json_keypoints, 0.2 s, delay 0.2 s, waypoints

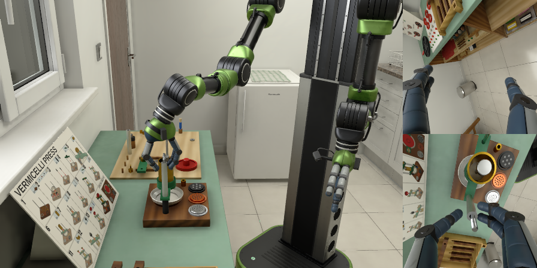R 736 -53 201, -6 1 -100, -94 34 6, 26, tips 0 -22 145, 12 22 146, -12 20 146. L 473 365 168, 67 24 -70, -66 -24 -71, 126, tips 0 75 145, 12 -74 147, -12 -74 147. Base. Camera 1292 731 683, -62 -69 -37, -74 67 1
{"right": {"points": [743.0, -53.9, 320.8, 757.4, -60.9, 199.7, 714.6, -45.5, 202.3], "thumb": [0.0, -21.7, 145.0], "index": [11.5, 21.7, 146.1], "middle": [-11.5, 20.2, 145.8]}, "left": {"points": [392.6, 335.7, 252.1, 424.7, 347.6, 115.8, 521.2, 382.1, 220.0], "thumb": [0.0, 75.1, 145.5], "index": [11.5, -74.0, 146.6], "middle": [-11.5, -73.9, 146.6]}, "base": [0.0, 0.0, 0.000]}

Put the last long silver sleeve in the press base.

{"right": {"points": [733.3, -61.0, 363.0, 754.6, -70.5, 241.4, 697.6, -49.9, 245.0], "thumb": [0.0, -29.2, 145.6], "index": [11.5, 28.7, 146.1], "middle": [-11.5, 28.2, 145.8]}, "left": {"points": [392.8, 335.8, 251.6, 425.0, 347.9, 115.4, 521.4, 382.3, 219.5], "middle": [-11.5, -74.4, 146.8]}, "base": [-0.4, -0.1, 0.001]}
